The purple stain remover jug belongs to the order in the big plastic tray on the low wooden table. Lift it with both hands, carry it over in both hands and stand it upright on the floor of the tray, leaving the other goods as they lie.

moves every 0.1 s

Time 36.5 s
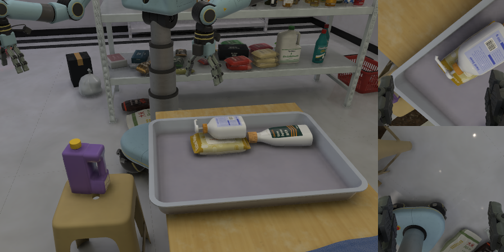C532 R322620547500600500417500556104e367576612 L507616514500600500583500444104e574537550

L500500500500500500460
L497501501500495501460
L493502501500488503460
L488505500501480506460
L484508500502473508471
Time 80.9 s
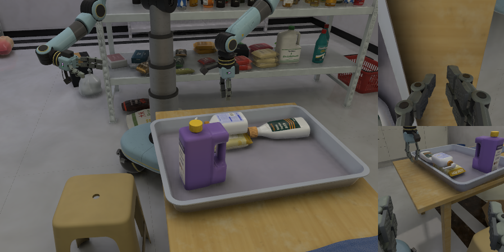C532 R399624553593516466466499406104e385582634 L536649545511599504486498599015e581549586

L555509517502498482500
L555509516502498482500
L555511516503498482500
L555512515503499482500
L554513513503499482500
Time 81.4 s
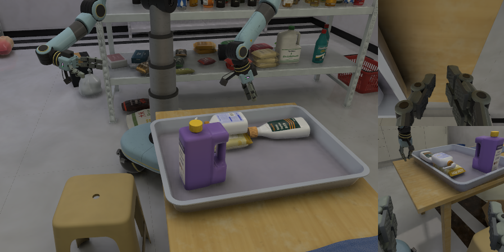C532 R399624553593516466466499406104e385582634 L565655553541591508483499598015e581550592

L550513508502499485500
L543513503501499490500
L534511496501499495500
L523508488500500498500
L513504483
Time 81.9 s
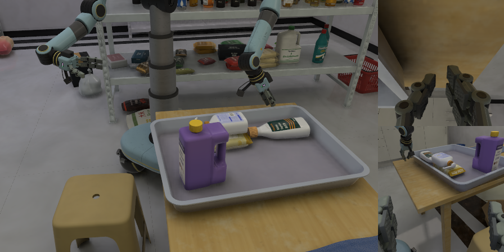C532 R399624553593516466466499406104e385582634 L582661551552585510481499598015e579554594

L505501482
L501500482
L499500482
L499500480
L498500480500500500500
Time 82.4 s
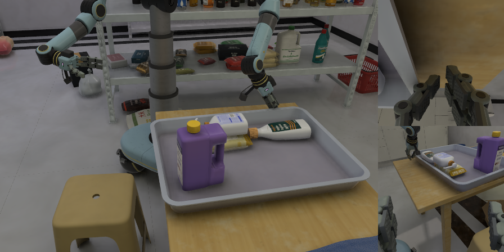C532 R399623553593516466466499406104e385582634 L584661542552585510481500598012e576557590

L498500482
L498501487
L499501492
hold
hold
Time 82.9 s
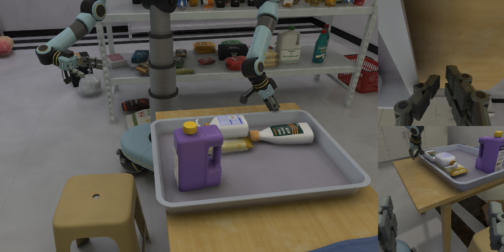C532 R399624553593516466466499406104e385582634 L584661537552585511481500598012e574560587

hold
L497494507500501498500
L494487514500501496500
L489476516501500495500
L483467511502499494537
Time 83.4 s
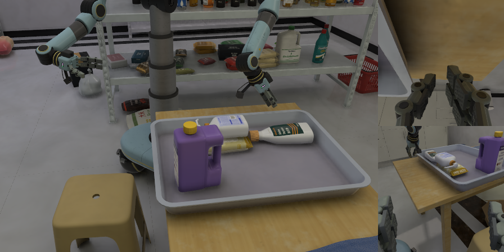C532 R399624553593516466466499406104e385582634 L580654541557582511481500598015e577556588

L476460502502499493500
L473457494502500494540
L475459490501500495540
L479466489501500495540
L485475489501499496540
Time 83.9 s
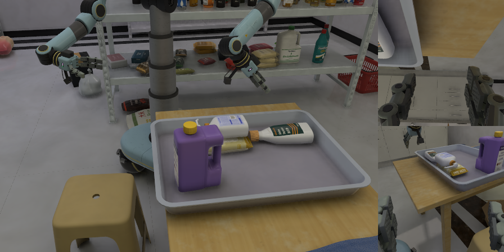C532 R399624553593516466466499406104e385582634 L569635539564576512482500598064e579550581

L490482491501499498540
L495490495501500499500
L498496498
hold
L500500501
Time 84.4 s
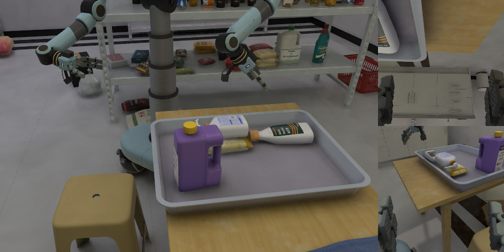C532 R399624553593516466466499406104e385582634 L566631536566574513481500598103e578550579

hold
hold
hold
hold
hold
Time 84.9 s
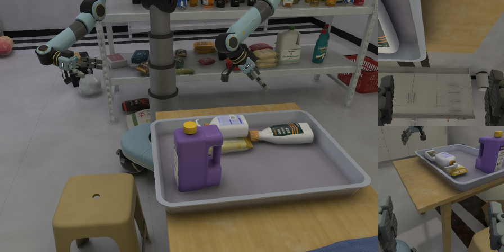C532 R399624553593516466466499406104e385582634 L566631536566574513481500598103e578550579

done
